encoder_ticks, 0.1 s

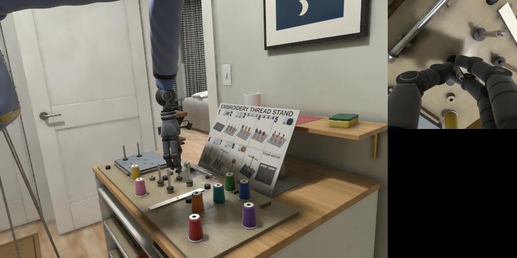R joints 96 28 -124 108 -65 -7 -65, 678 -164 73, 1 -13 -99, -60 -79 9, 0, tips 0 -8 175, 15 14 178, -15 6 176. Torso joints 821. Camera 344 -1099 422, 40 89 -21, 90 -42 -8
3138,2362,634,3279,1304,1969,1313,0,0,-8,175,15,14,178,-15,6,176,821

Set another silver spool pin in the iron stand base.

3155,2353,643,3294,1289,1985,1335,0,0,-1,172,15,5,175,-15,4,175,821
